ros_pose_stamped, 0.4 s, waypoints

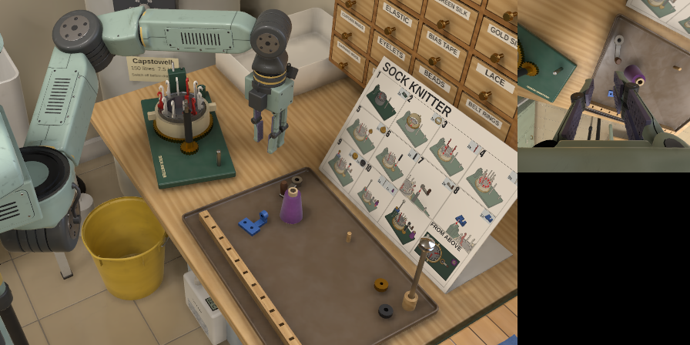R 703 81 165, -1 0 -100, 42 -91 0, 32. Base. Camera 195 -811 1016, 35 64 -68, 88 -47 2
pose: {position: {x: 0.7032, y: 0.0808, z: 0.1648}, orientation: {x: -0.977, y: -0.213, z: 0.002, w: 0.002}}
gripper: {position: 0.0325}
base: {forward: 0.0000, left: 0.0000, turn_left: 0.000}

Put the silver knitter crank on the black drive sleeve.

pose: {position: {x: 0.7342, y: 0.0524, z: 0.0707}, orientation: {x: -0.894, y: -0.447, z: 0.002, w: 0.000}}
base: {forward: 0.0001, left: 0.0000, turn_left: 0.000}
